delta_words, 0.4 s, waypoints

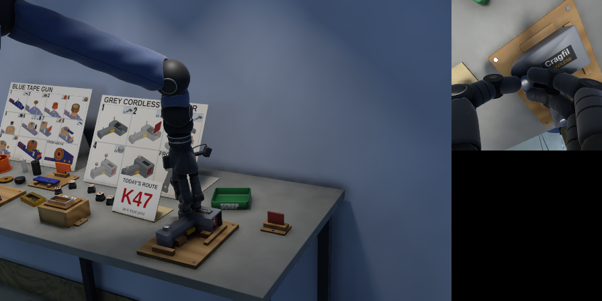R -140 632 1301, 1 100 0, 41 -1 -91, 6, tips 0 -19 158, 15 10 160, -15 10 160. Camera 1520, -2 34 94, 100 5 0

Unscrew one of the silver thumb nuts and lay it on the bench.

R right 1 down 1 ccw 46 close 6t500505498i500495497m500496498
